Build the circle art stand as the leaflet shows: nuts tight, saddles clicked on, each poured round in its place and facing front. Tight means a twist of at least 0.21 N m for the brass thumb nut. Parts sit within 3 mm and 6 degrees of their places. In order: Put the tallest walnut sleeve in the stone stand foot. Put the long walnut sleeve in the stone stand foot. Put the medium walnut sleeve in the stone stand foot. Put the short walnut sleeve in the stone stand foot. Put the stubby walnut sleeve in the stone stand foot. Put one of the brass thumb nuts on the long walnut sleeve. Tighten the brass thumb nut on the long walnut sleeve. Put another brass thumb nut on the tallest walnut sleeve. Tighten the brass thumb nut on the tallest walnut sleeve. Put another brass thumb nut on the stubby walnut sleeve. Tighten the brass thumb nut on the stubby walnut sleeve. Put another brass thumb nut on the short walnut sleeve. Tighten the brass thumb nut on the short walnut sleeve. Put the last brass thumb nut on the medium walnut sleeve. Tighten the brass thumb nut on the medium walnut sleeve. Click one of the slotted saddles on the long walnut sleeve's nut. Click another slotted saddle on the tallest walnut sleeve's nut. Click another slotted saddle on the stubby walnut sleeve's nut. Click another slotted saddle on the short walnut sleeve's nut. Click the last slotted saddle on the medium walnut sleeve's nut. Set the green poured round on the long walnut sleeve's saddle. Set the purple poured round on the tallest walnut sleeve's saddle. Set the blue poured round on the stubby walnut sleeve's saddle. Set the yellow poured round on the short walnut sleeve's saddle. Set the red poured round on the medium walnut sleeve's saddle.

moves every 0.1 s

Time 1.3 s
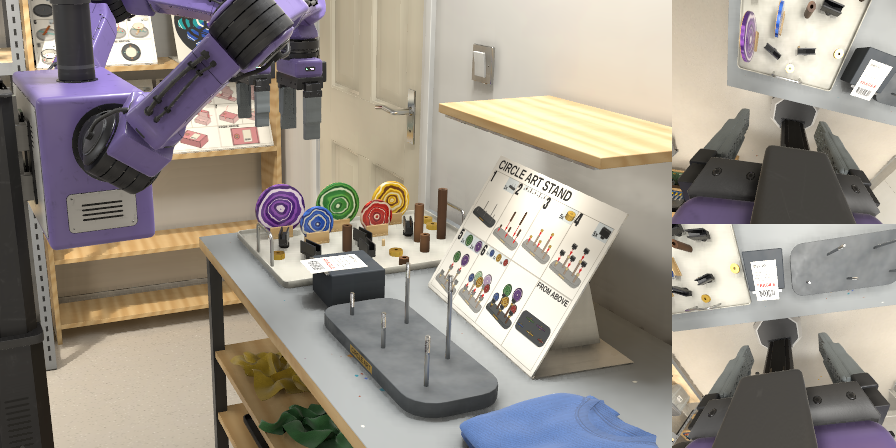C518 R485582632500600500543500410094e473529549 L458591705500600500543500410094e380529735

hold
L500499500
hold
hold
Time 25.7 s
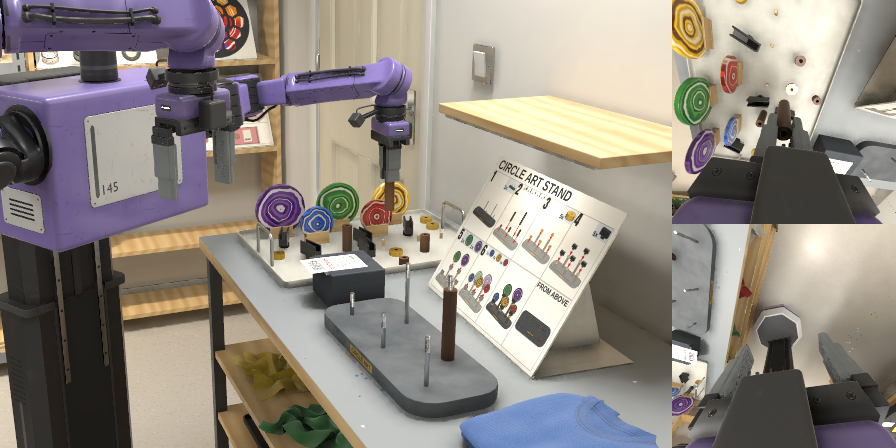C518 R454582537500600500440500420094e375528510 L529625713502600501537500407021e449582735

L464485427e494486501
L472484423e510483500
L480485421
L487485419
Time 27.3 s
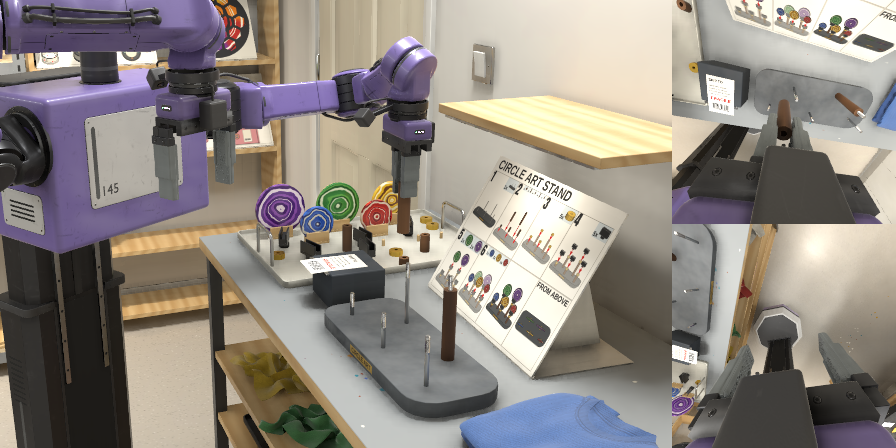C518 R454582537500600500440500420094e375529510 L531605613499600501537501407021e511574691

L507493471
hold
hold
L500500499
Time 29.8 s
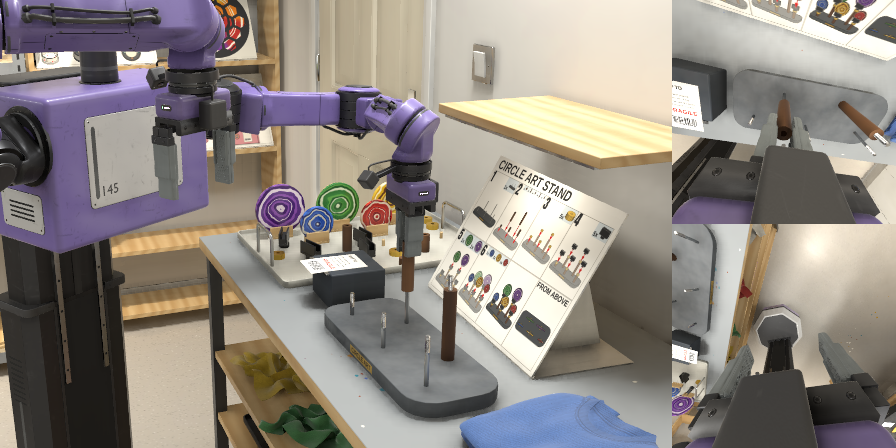C518 R454582537500600500440500420094e375529510 L532631606500600500537500407021e512581687

L500548500e498519500
L500540500e498515500
L500529500
L500516500
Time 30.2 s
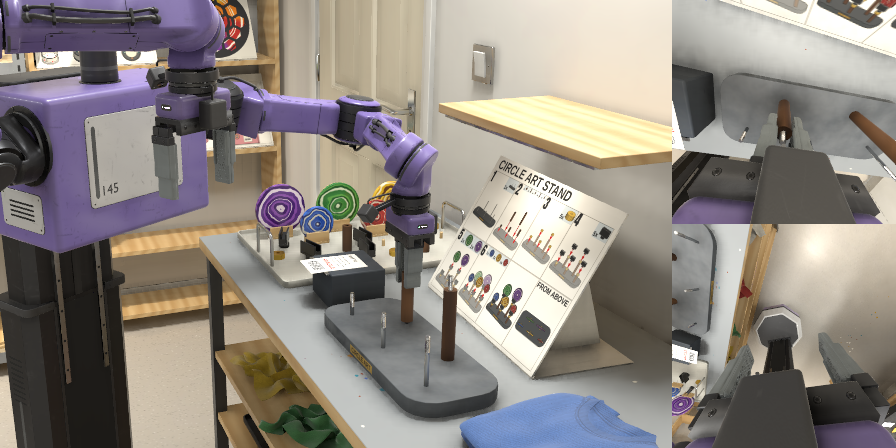C518 R454582537500600500440500420094e375529510 L532644606500600500537500407021e512587687

hold
hold
hold
L499501500500500500515
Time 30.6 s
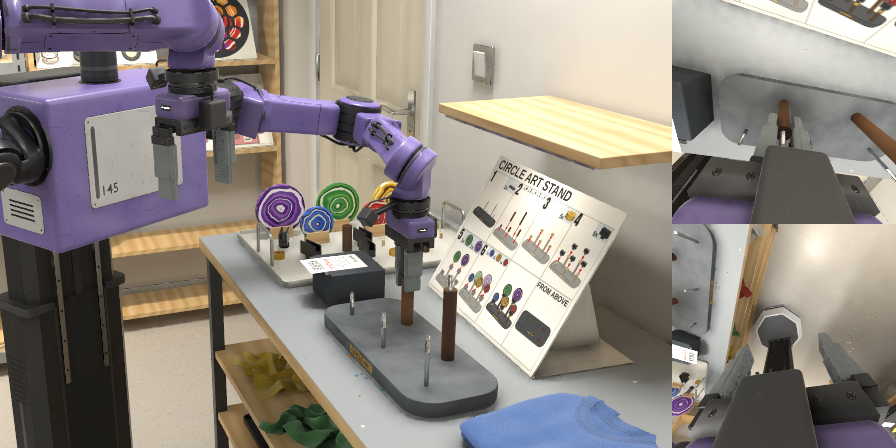C518 R454582537500600500440500420094e375529510 L532645606500600500537500407022e511587687

hold
hold
hold
L500499500
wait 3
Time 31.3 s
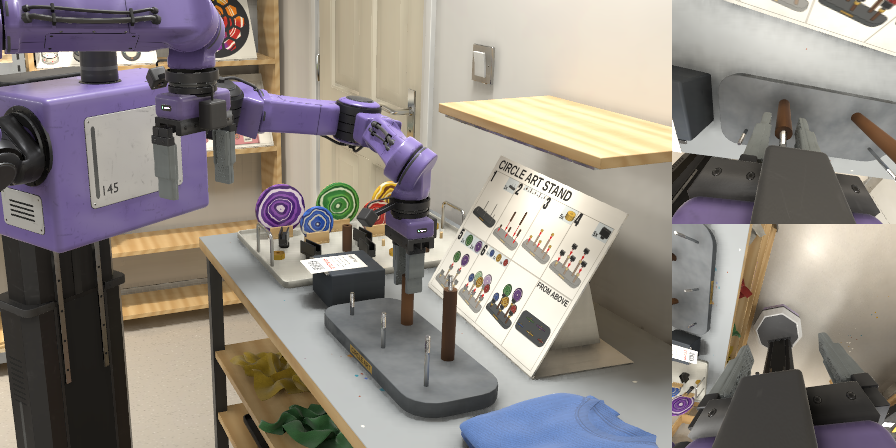C518 R454582537500600500440500420094e375529510 L532645606500600500537500407036e511587687

L500486500
L500469501
L498447504e501482503
L494436511500501501500e499478508
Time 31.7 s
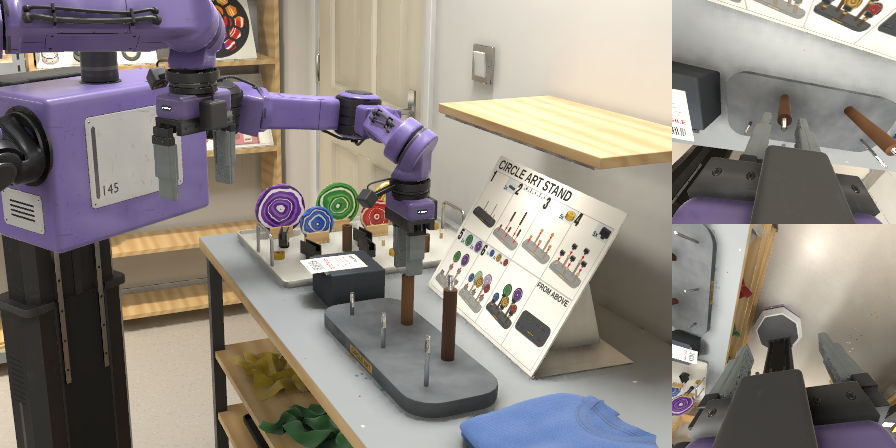C518 R454582537500600500440500420094e375529510 L532634607500600500537500407036e512584688

L484444529500504502500e490479528
L474462549499507504500e478484546
L467487566499509505500
L466505574499510506500
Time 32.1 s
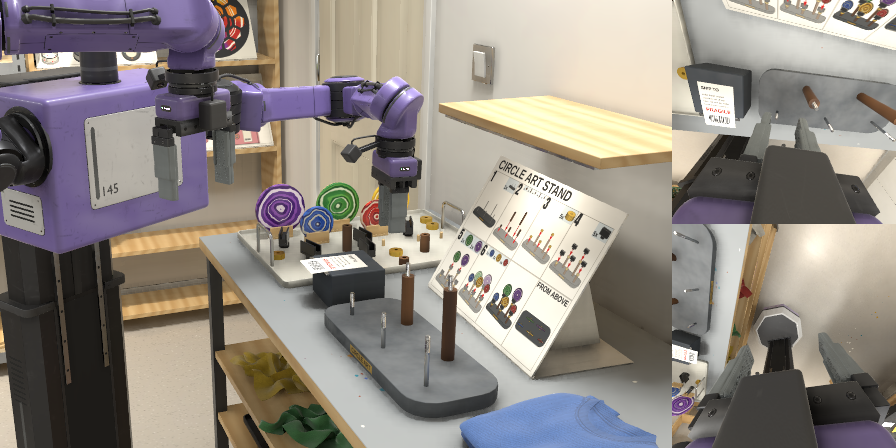C518 R454582537500600500440500420094e375529510 L524622622497600498529499404036e506578701

L469516578499511506500
L473520579499511507500
L477520580500511507500
L480520581500511507500
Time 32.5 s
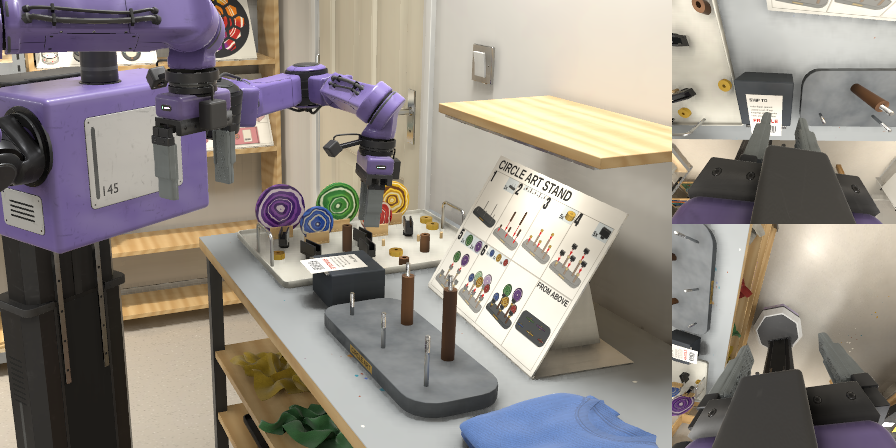C518 R454582537500600500440500420094e375529510 L516629648490599498517500402036e486575722

L483521582500511506500e428486536
L485521583500510506500
L487521584500510506500
L489520584501510506500
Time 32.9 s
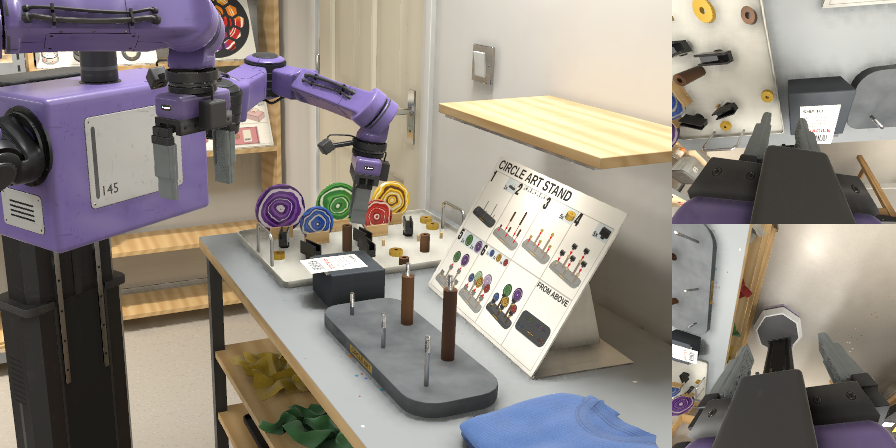C518 R454582538500600500440500420094e375529510 L511635672484599498507499400036e462571733

L490520584501511506500
L491520584501511506500
L492520583501511506500
L493520581501510506500e476508501
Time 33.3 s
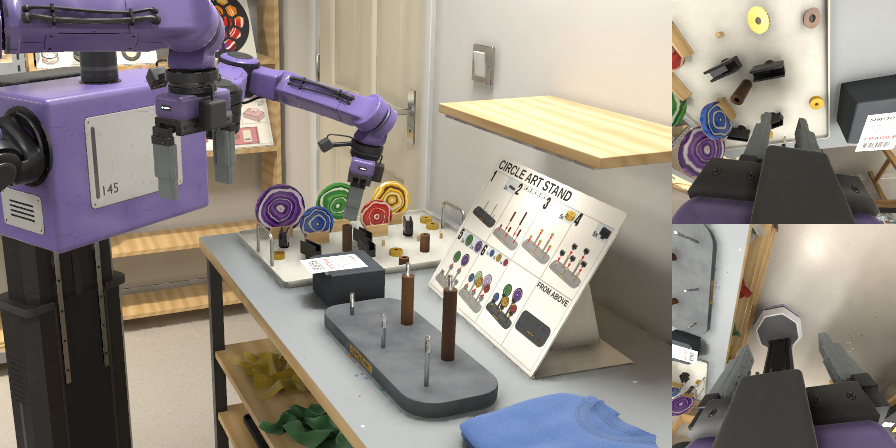C518 R454582537500600500440500420094e375529510 L508642702477597501493499400036e447571735

L494517569501509505500e482509501
L495513553501507504500e490508500
L497507532e495504500
L498504516
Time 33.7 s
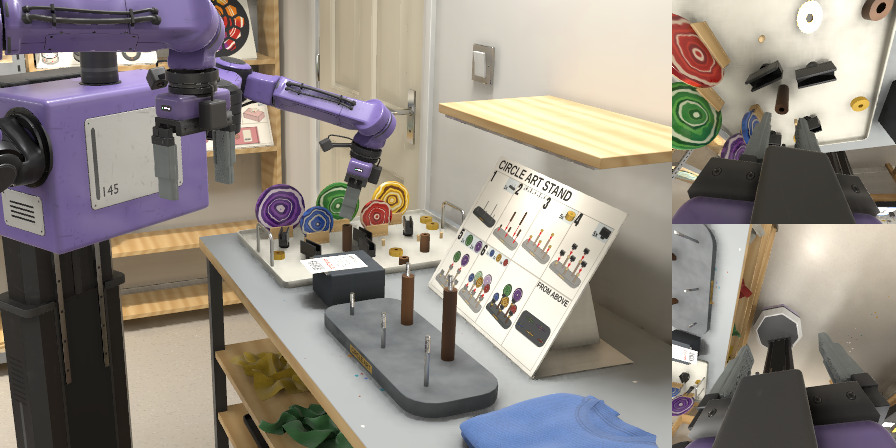C518 R454582538500600500440500420094e375529510 L507646719473596503486499401036e442574735

hold
hold
hold
hold
L500508500
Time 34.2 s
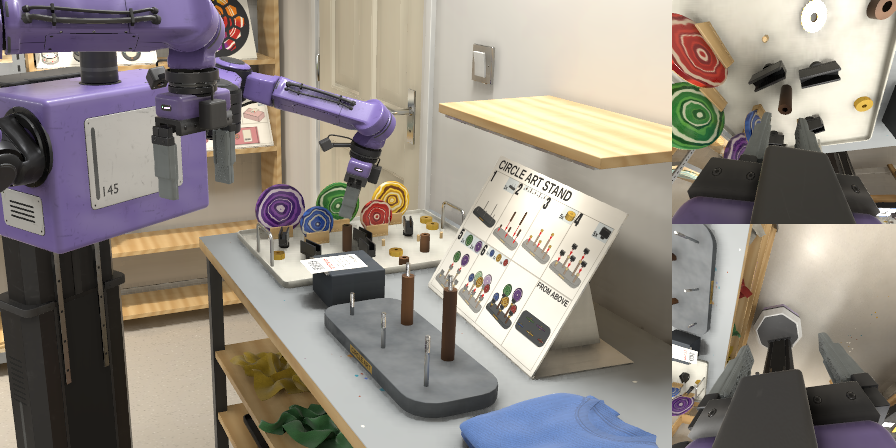C518 R454582537500600500440500420094e375529510 L507646720473596504486500401036e442574735

L500516500
L500523500
L500525500
L500524500
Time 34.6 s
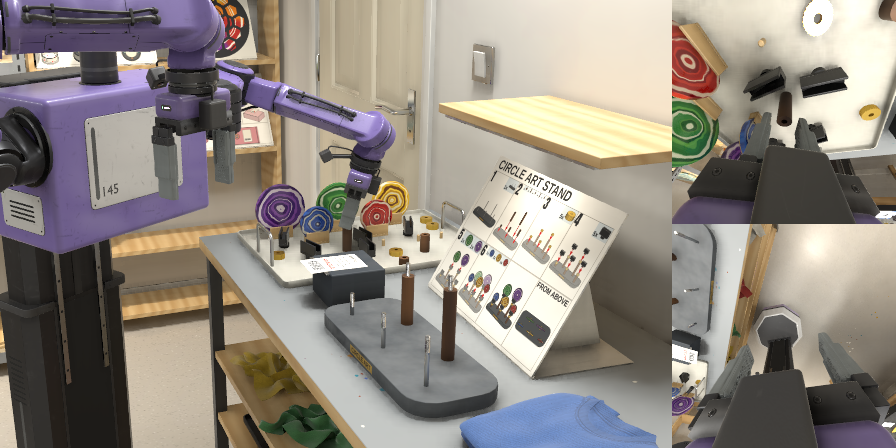C518 R454582537500600500440500420094e375529510 L507653720473596504486500401036e443576735

L500521500
L500513500
hold
hold
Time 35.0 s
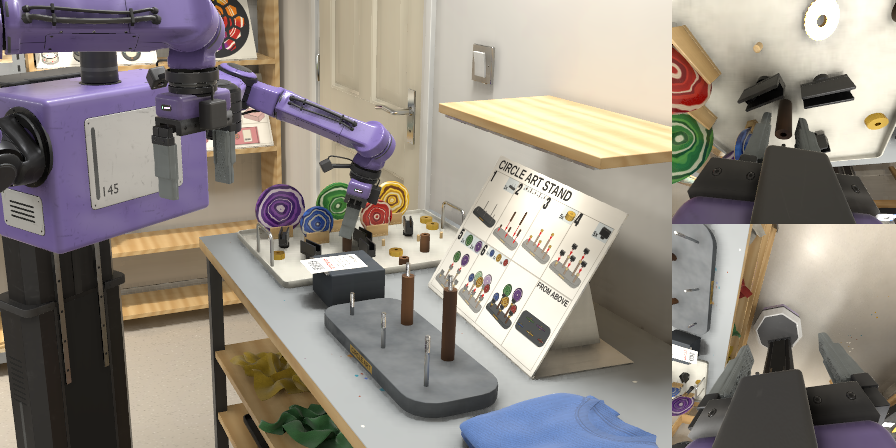C518 R454582537500600500440500420094e375529510 L507658720473596504486500401036e444577735

L500500500500500500492
hold
L500500500500500500492
L500500499500500500492
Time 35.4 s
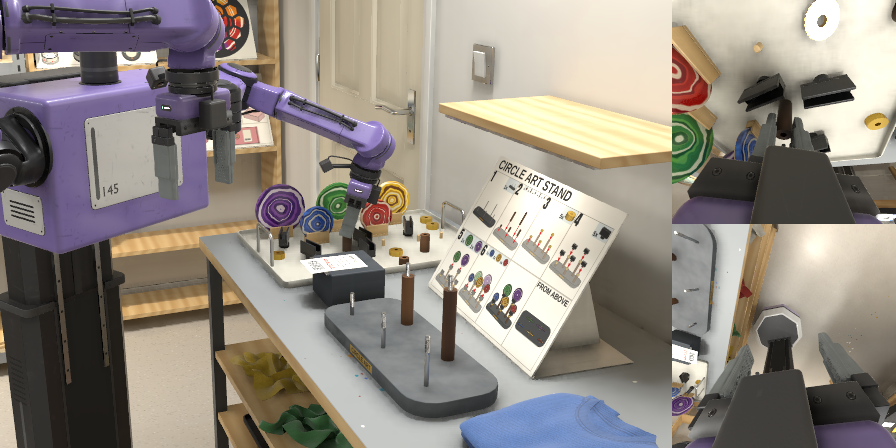C518 R454582537500600500440500420094e375529510 L507658720473596504486500401021e445577735

L500500499500500500492
hold
hold
L500500500500500500492
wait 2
L500489500e497500500
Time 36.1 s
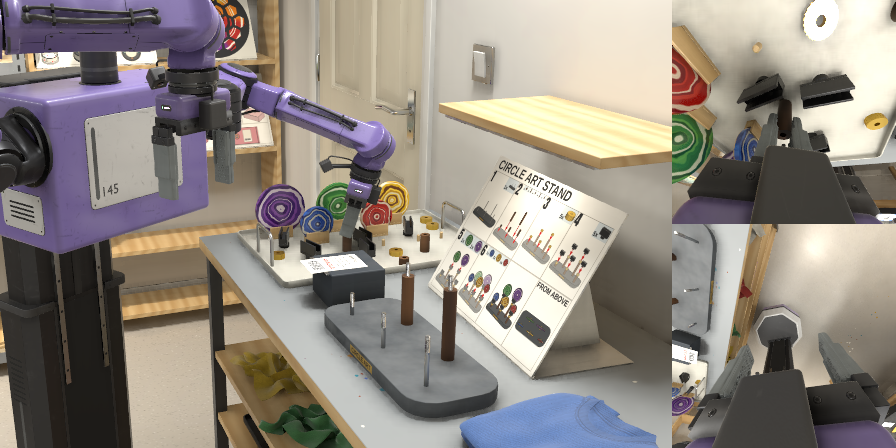C518 R454582537500600500440500420094e375529510 L507658720473596504486500401020e445577735

L500477499
L500460493500499500500
L499450483500497500500
L498450462500494500500
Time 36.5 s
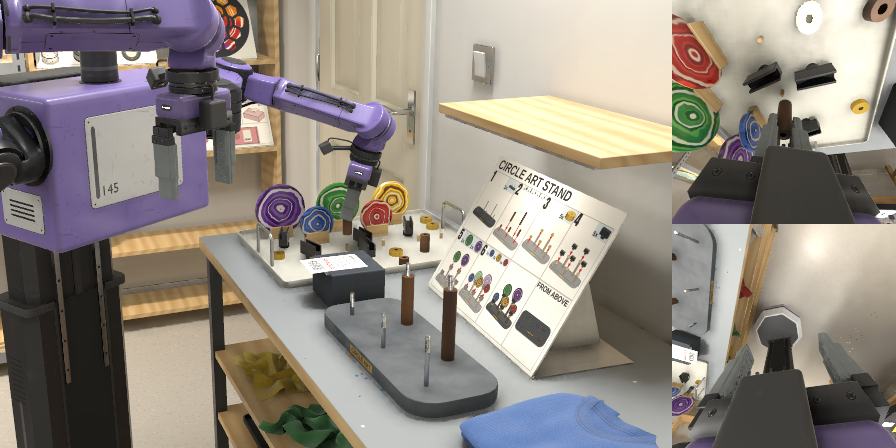C518 R454582538500600500440500420094e375529510 L507645717474596503488500401020e443574735

L498457443500491501500e513477498
L498470427500488501500e523484498
L499480420500486501500
L500488416499486501500
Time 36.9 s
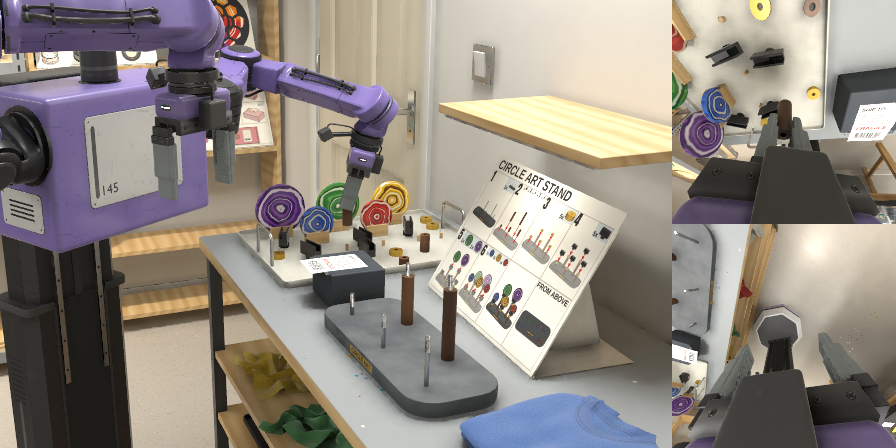C518 R454582537500600500440500420094e375528510 L507635694473596501501501400020e448567735

L502491415499486501500
L504492415499486501500
L506491415499485500500
L508491415499485500500
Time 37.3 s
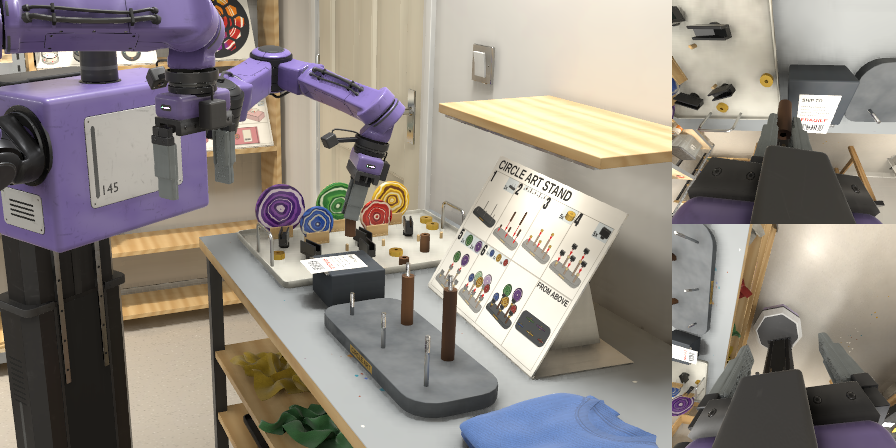C518 R454582537500600500440500420094e375528510 L508632670473596497515501401020e466567731

L510491415499485500500
L512492415499485500500
L514492415499485500500
L515492415499485499500
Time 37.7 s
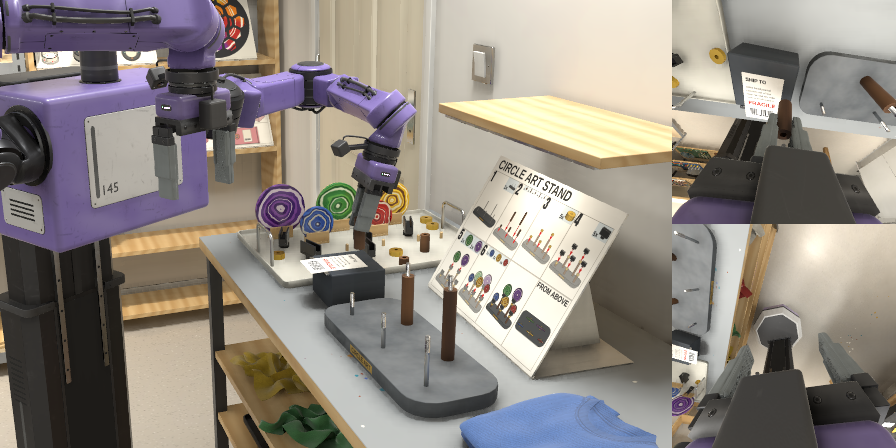C518 R454582538500600500440500420094e375528510 L512630642473596492531501405020e488574721

L516491415499485499500
L517490415499485499500
L519491416499485499500
L520491417499485499500e538513430
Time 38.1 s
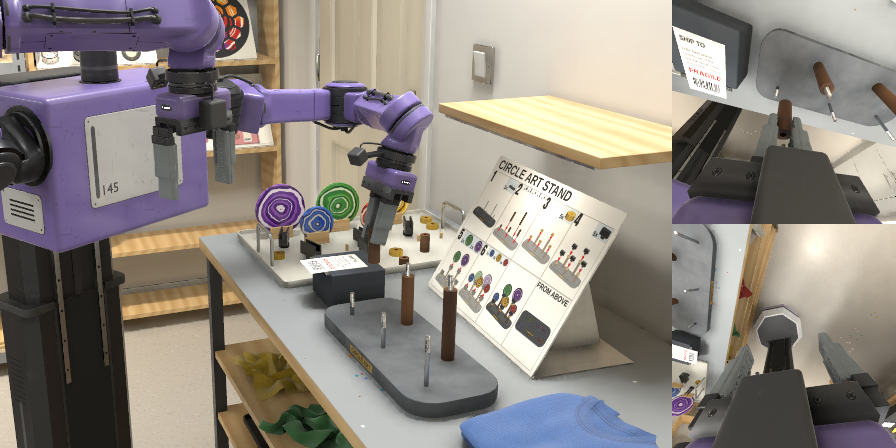C518 R454582537500600500440500420094e375528510 L518626611476596488549501413020e506581701

L520491417499485499500e531511428
L521491417499485500500e524508427
L521491417499486499500e518502424
L521492417499486499500e511499424
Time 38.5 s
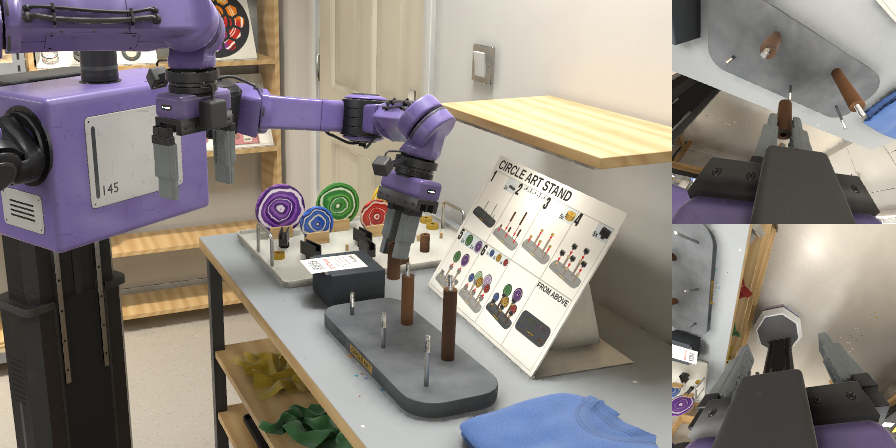C518 R454582537500600500440500420094e375528510 L525623584477596484562502422020e515583676

L521491417499485499500e505494421
L521491418499485499500e497492422
L521492422499486499500e490491422
L517493434499488498500
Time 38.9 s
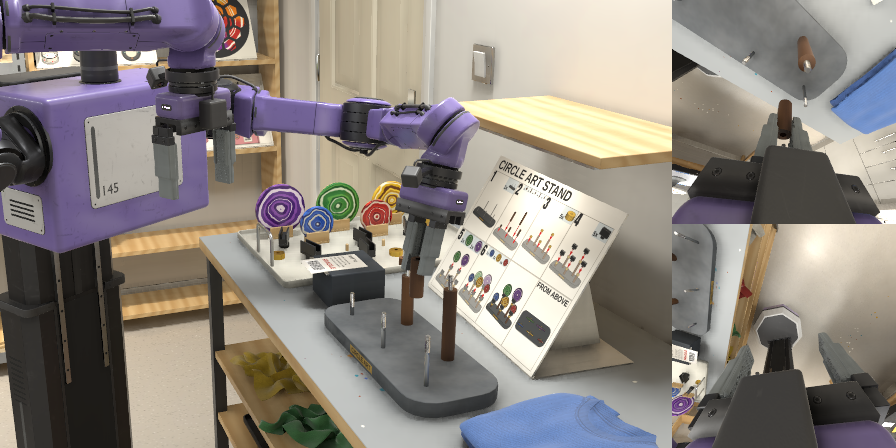C518 R454582537500600500440500420094e375528510 L532621558480596481574502433020e515581649

L513495450499491498500
L508497470499494498500
L505498486
hold
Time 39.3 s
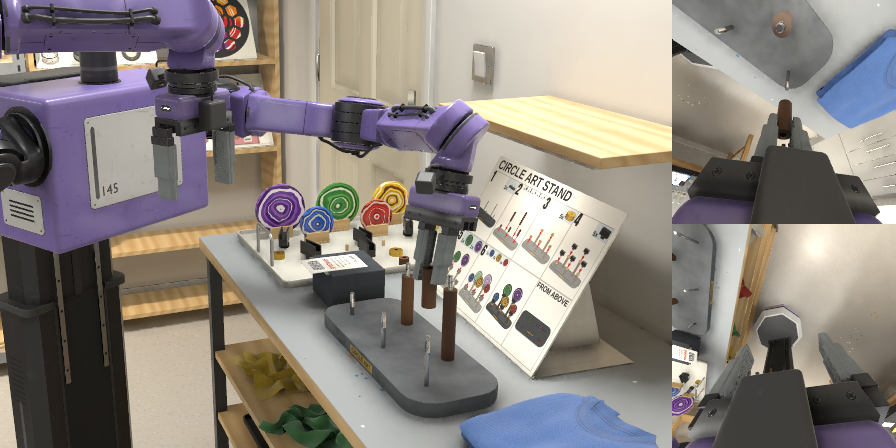C518 R454582537500600500440500420094e375529510 L535620548483596479578500438020e511579636

hold
hold
hold
L499509500
L499519500
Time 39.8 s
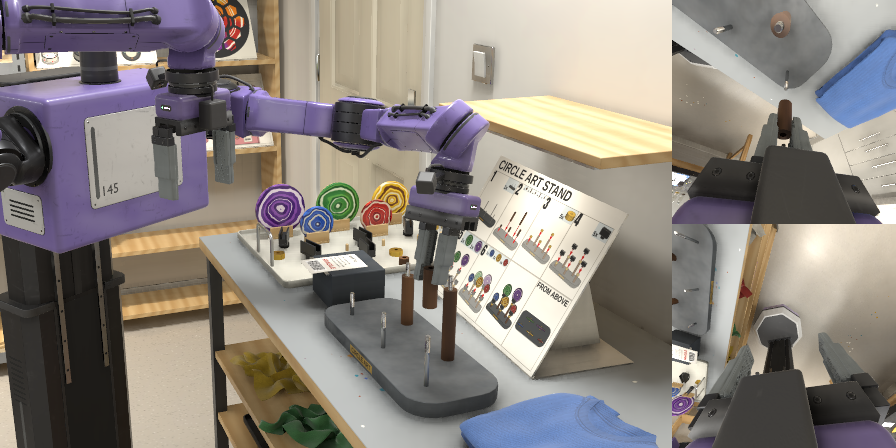C518 R454582537500600500440500420094e375529510 L535620547483596479578500438020e511579636

L499528500e500514501
L499529500e499517503
L499524500
L499518500
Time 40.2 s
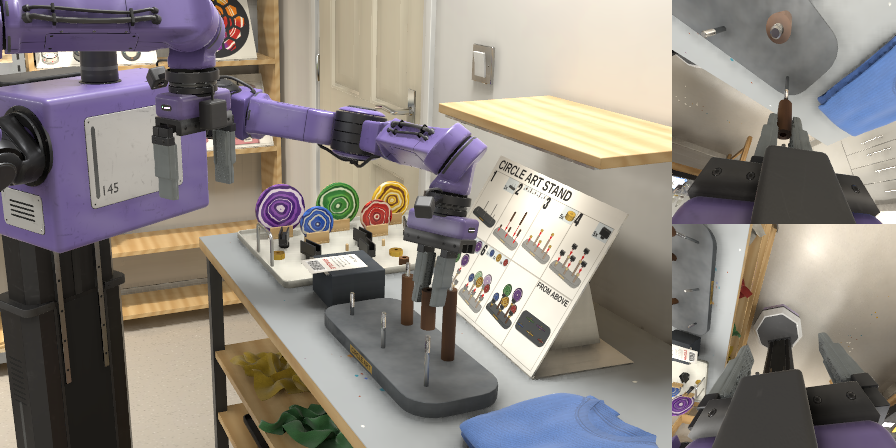C518 R454582537500600500440500420094e375528510 L535629547483596479578500438020e511583636

L500513500
L500509501
L500506500
hold
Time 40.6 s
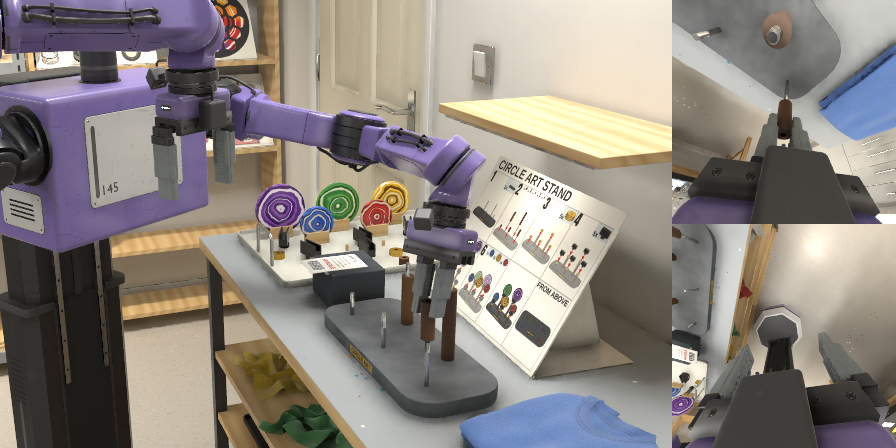C518 R454582537500600500440500420094e375528510 L535633547483596479578500438020e511585636

L500501500
hold
hold
L500514500
L500528500
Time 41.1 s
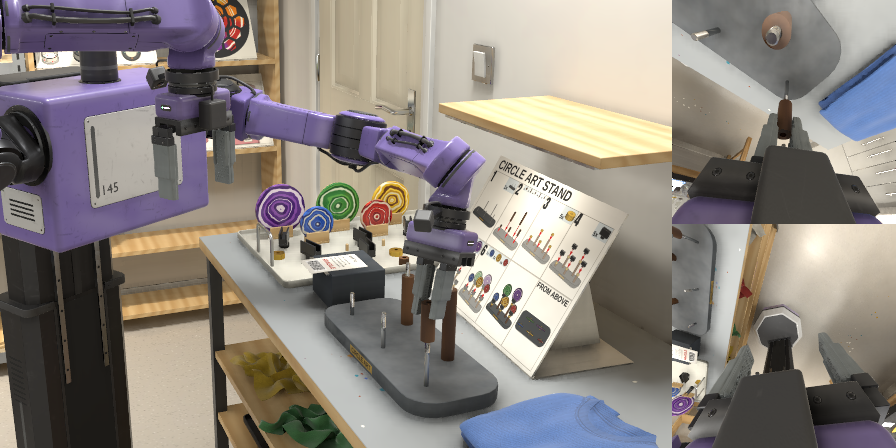C518 R454582537500600500440500420094e375528510 L535634547483596479578500438020e511585636

L500543500e496520499
L500546500e496521498
L500542500e495520498
L500531500e496514498
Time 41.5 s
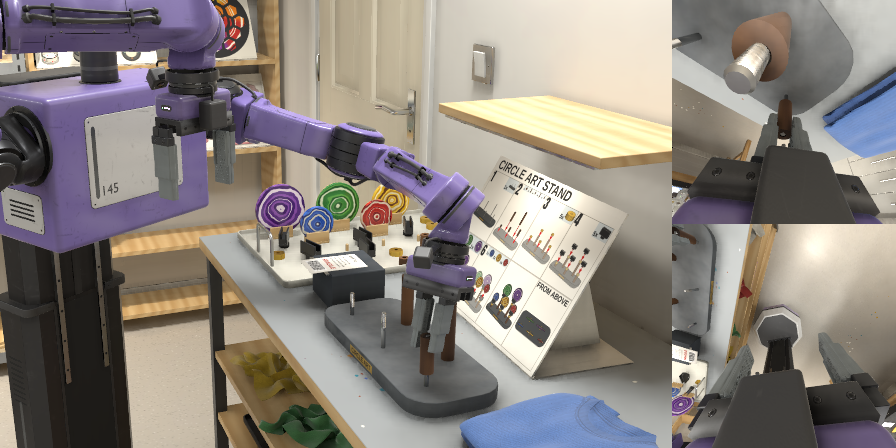C518 R454582537500600500440500420094e375529510 L535648547483596479578500438020e510592635

L500517500
hold
hold
hold
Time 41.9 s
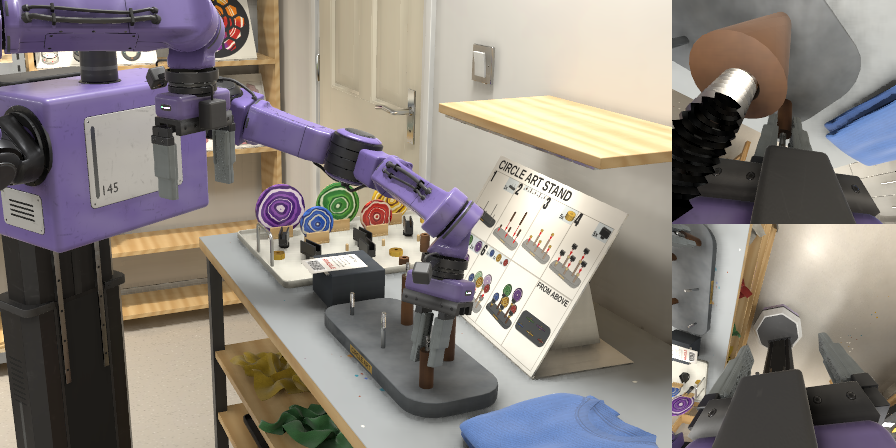C518 R454582537500600500440500420094e375529510 L535652547483596478578500438020e509594635

hold
L500501500500500500516
hold
hold
hold
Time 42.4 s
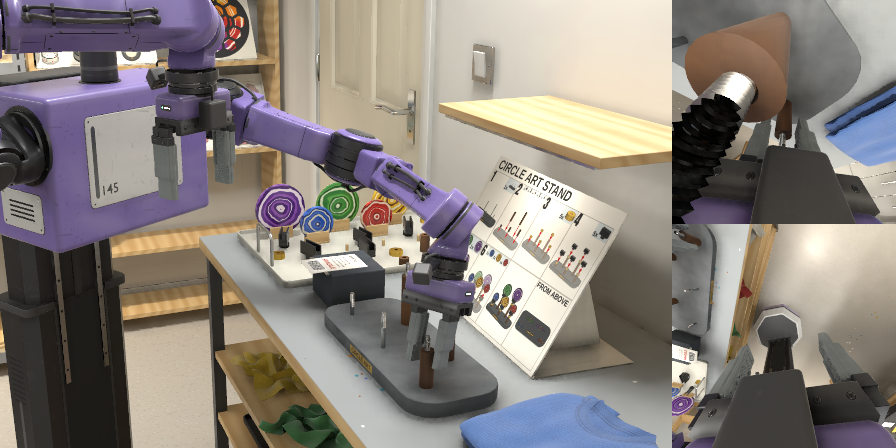C518 R454582537500600500440500420094e375529510 L535653547483596478578500438036e509594635

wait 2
L500486500
L500470501
L498448507e510479511
L494437516501501500500e512475520
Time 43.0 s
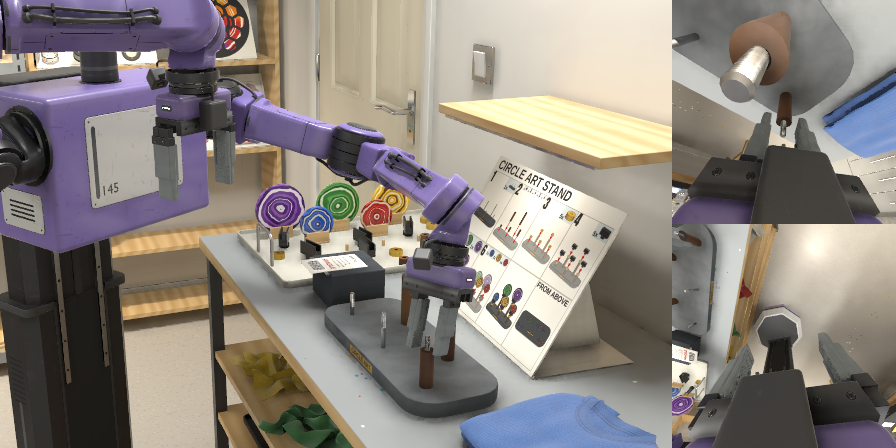C518 R454582537500600500440500420094e375529510 L535645548483596478578500438036e510590637

L488442536502503499500e515480541
L481457556503505498500e516484559
L476477572503506498500e513491575
L473491580503507499500e507495579
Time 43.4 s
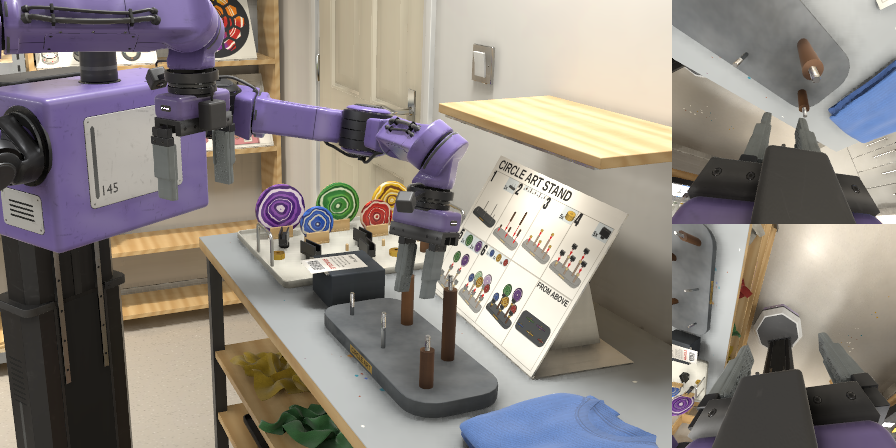C518 R454582537500600500440500420094e375529510 L530629563485597481576499435036e516584654

L472501583503507499500e499498579
L471506583504507499500e491499580
L471508582504507499500e484497578
L471508582504507499500e477496576
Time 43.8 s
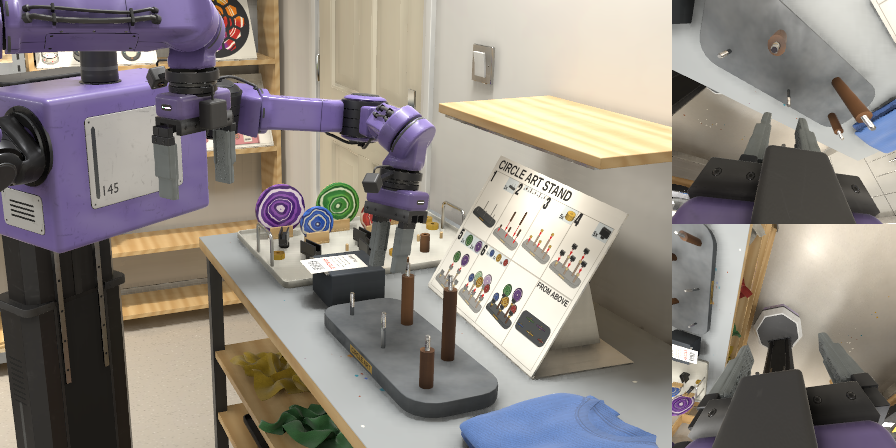C518 R454582537500600500440500420094e375529510 L521629590486598484570498429036e514584681

L472509582504507499500
L474509583504507498500
L478509584503507498500
L481509584503508498500
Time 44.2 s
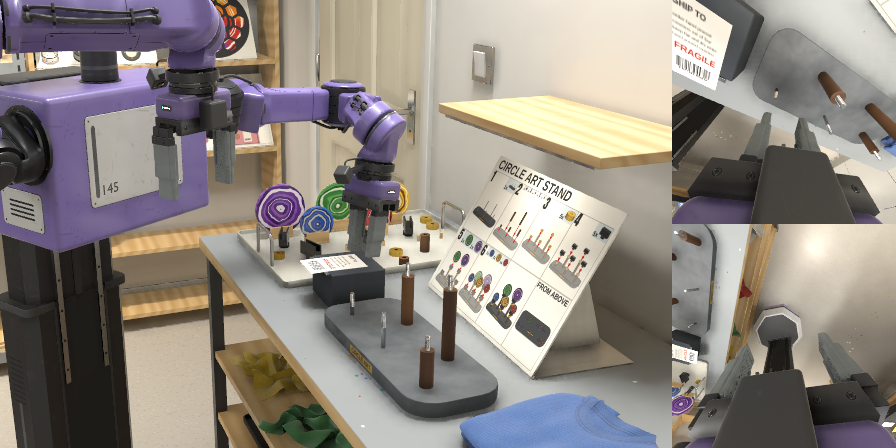C518 R454582537500600500440500420094e375528510 L512632617488599488565499424036e502580706

L487509585503508498500
L491509586504508498500
L499509586504507498500
L504509586504507498500
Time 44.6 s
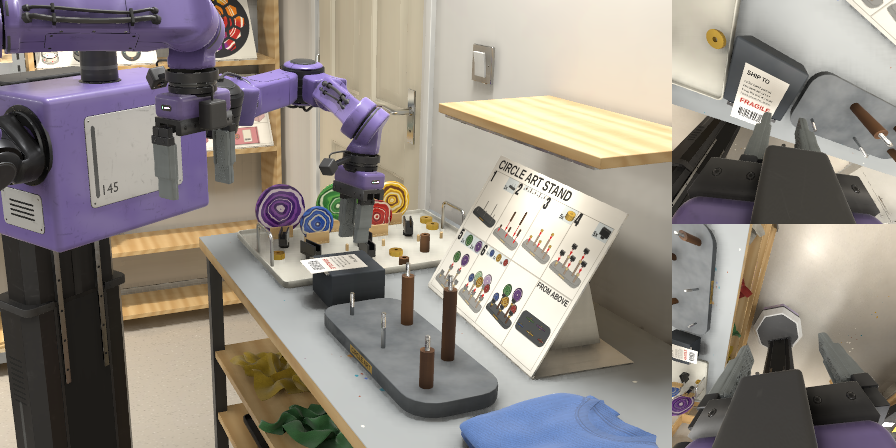C518 R454582537500600500440500420094e375528510 L509635642490599492558499419036e480572726

L513509585503507497500
L519509584503508497500
L528509581503507497500
L535509579503507497500
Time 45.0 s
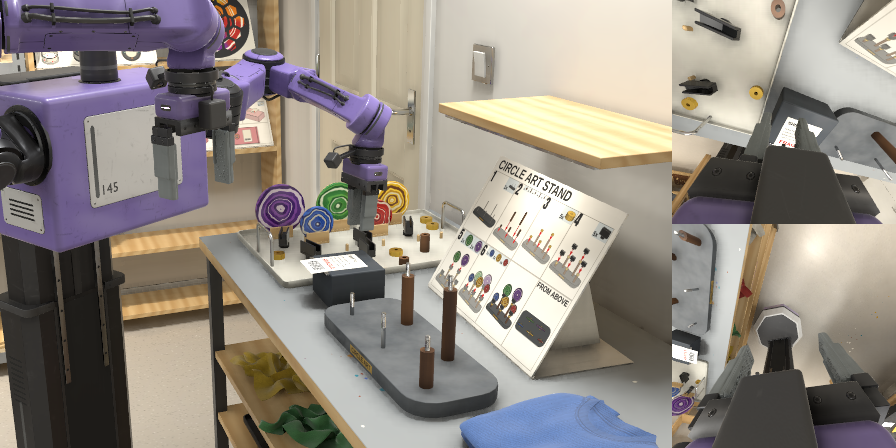C518 R454582537500600500440500420094e375528510 L513638669493600495552499414036e460569733

L543509576503507497500
L549509572502507497500
L554509568502506497500
L558510565502506497500
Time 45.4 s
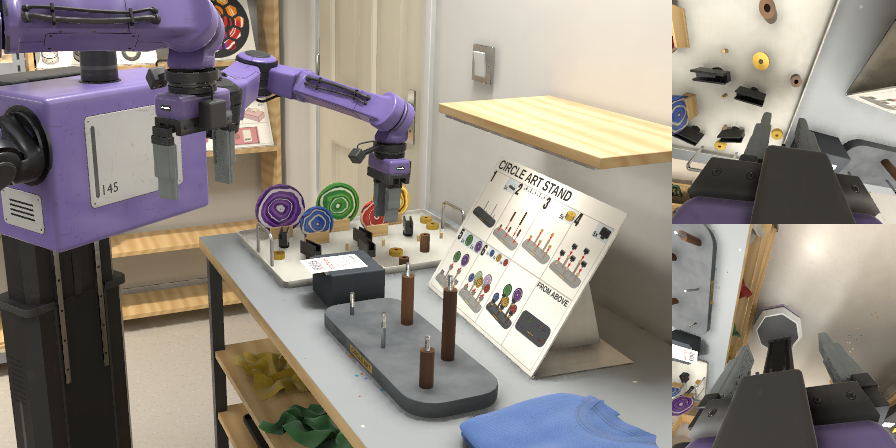C518 R454582537500600500440500420094e375528510 L530641696496600497544499410036e458571734

L558515561502506497500
L555520556502505497500
L543525543502504497500
L529527530
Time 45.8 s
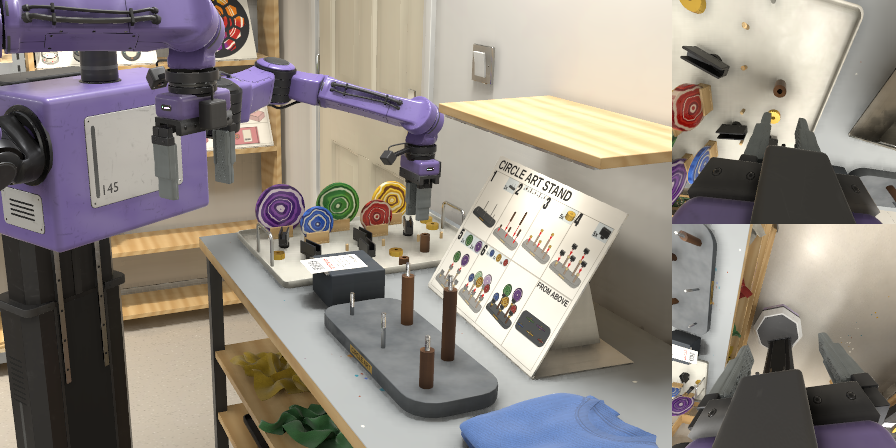C518 R454582537500600500440500420094e375528510 L547647715498600499539500408036e468574731

L515520516
hold
L502503502
hold
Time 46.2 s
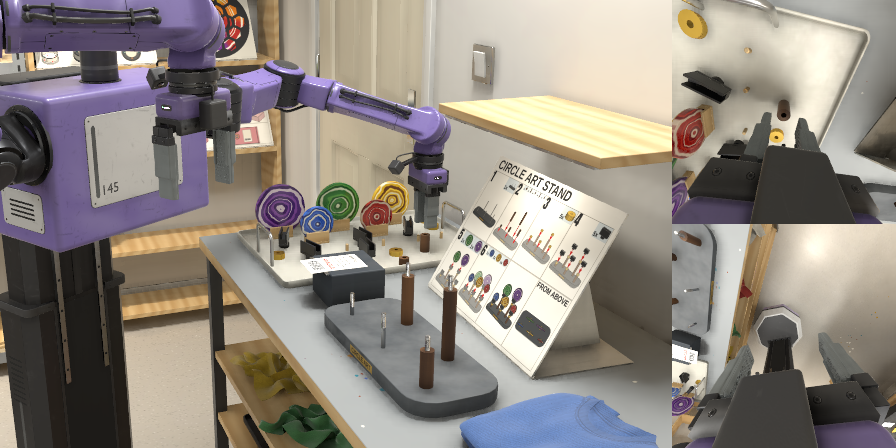C518 R454582537500600500440500420094e375528510 L551652719499600499538500407036e471575730

hold
hold
L500512500
L500523500
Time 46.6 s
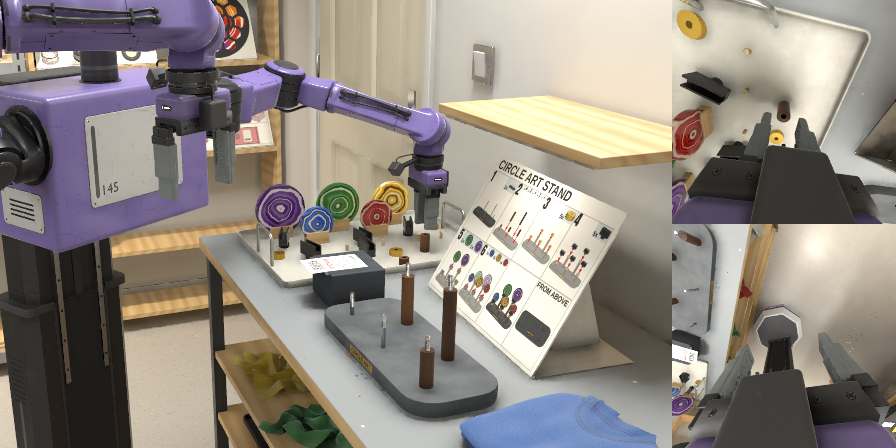C518 R454582537500600500440500420094e375528510 L551653719500600500538500407036e471575730

L500531500
L501530500
L500520501
L500510500
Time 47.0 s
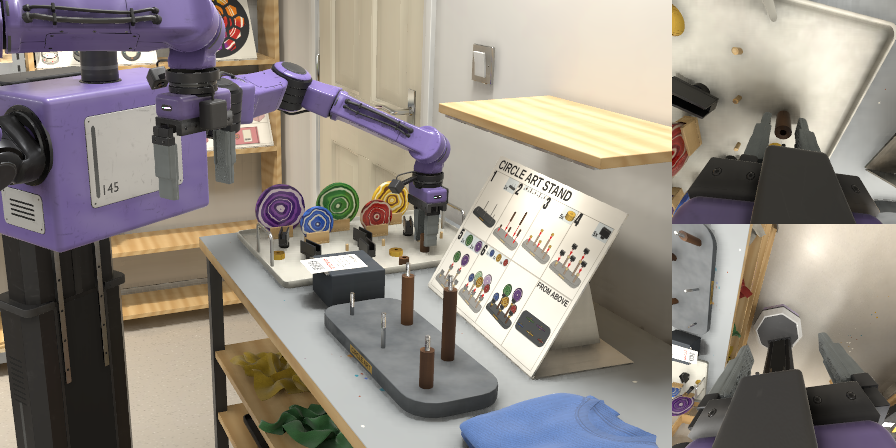C518 R454582537500600500440500420094e375528510 L552663719499600500538500407036e475576729

hold
L500500500500500499492
hold
L500500500500500500492
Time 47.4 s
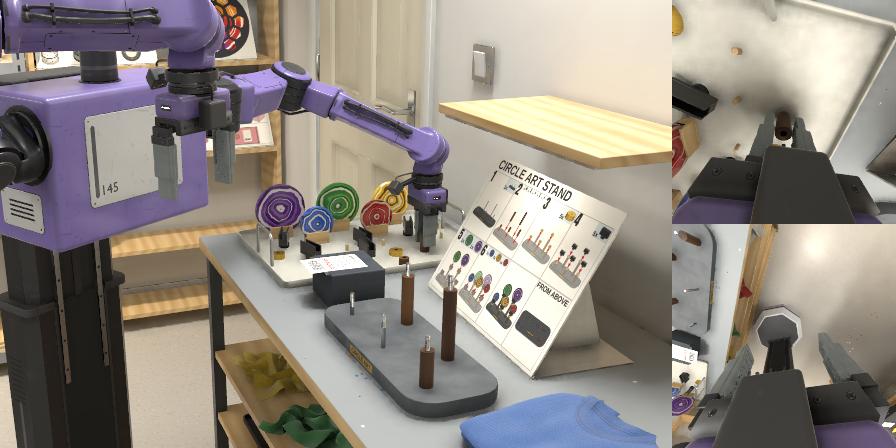C518 R454582537500600500440500420094e375528510 L551663719500600500538500407023e474576729

L500500500500500500492
L500500500500500500492
hold
hold
L500500500500500500492
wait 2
L499485499
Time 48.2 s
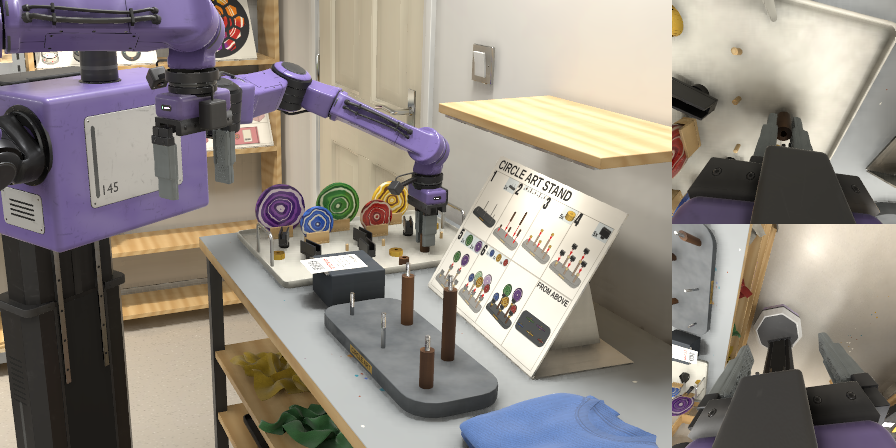C518 R454582537500600500440500420094e375528510 L551663719500600500537500407021e475576729

L498469498
L492448493
L484437486
L471438474
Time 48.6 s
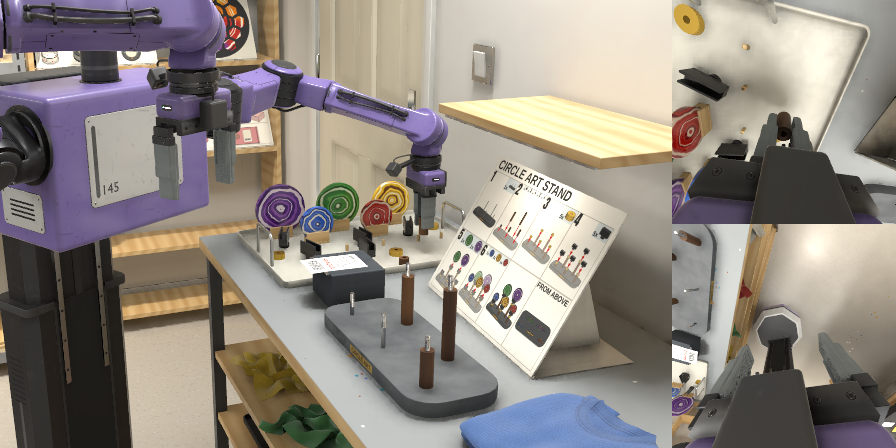C518 R454582538500600500440500420094e375528510 L550653717501600500538500407021e469574731

L458448462
L448466451
L443481444
L445491437
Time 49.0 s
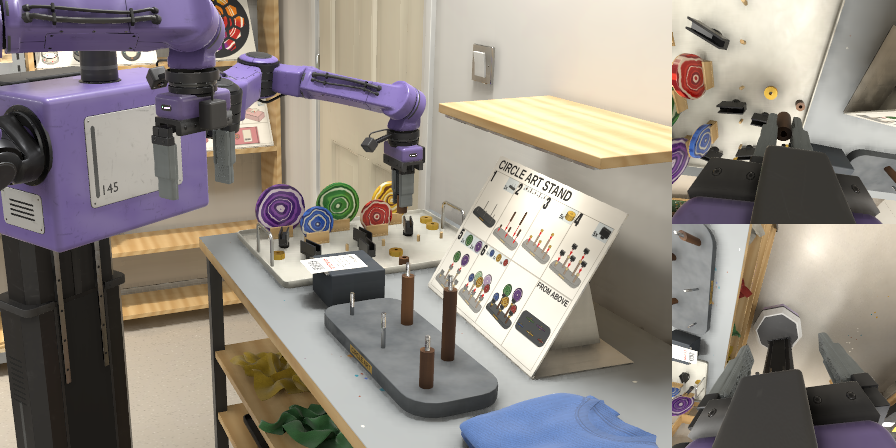C518 R454582537500600500440500420094e375528510 L535636703501600501538500407021e457570734

L450496431
L457497425
L464498421e526499494
L472498418
